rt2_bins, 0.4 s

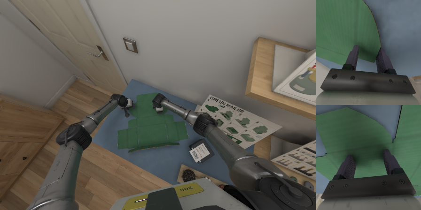R 504 -78 15, 0 0 -100, -100 6 0, 70. L 557 149 30, -2 -26 -97, 6 96 -26, 46. Base. Head -12 69. Camera 216 -11 852, 36 -7 -93, -20 -98 0

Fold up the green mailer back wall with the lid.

0 128 128 128 128 128 128 64 127 117 134 108 129 128 180 128 128 128 128 128
